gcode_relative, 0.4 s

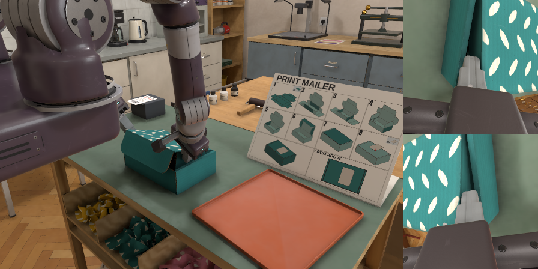R 415 -52 104, 36 44 -83, 0 -88 -47, 0. L 413 197 104, 35 -44 -83, -1 -88 47, 0. Base. Camera -140 -610 524, 67 61 -41, 67 -74 -2

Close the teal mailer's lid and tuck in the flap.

T1 G91 G1 X-12.8 Y-15.6 Z18.7 A-0.6 B0.4 C0.3 S0.0
T2 G91 G1 X14.0 Y15.7 Z19.8 A1.2 B1.0 C-0.3 S0.0
